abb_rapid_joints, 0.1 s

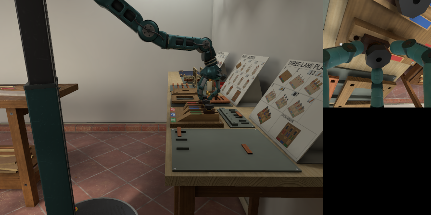R joints 16 43 41 -6 -59 -166, 584 -145 80, -23 12 -97, -86 45 26, 43, tips 0 -30 152, 26 15 152, -26 15 152. Torso joints 841. Base. Camera -27 -1055 321, 38 89 -26, 92 -39 -1
MoveAbsJ [15.8,43.1,40.8,-6.0,-59.3,-166.2], vmax, fine, tool0;
g_MoveTo 43.0;
Set_thumb [0.0,-30.0,152.1];
Set_index [25.7,14.8,152.1];
Set_middle [-25.7,14.9,152.4];
Set_torso [841.3];
Set_base [0.0,0.0,0.0];

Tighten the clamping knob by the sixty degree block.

MoveAbsJ [15.8,43.0,40.9,-6.0,-59.4,-165.9], vmax, fine, tool0;
g_MoveTo 43.1;
Set_thumb [0.0,-30.1,152.1];
Set_index [25.3,14.7,152.1];
Set_middle [-25.7,15.1,152.3];
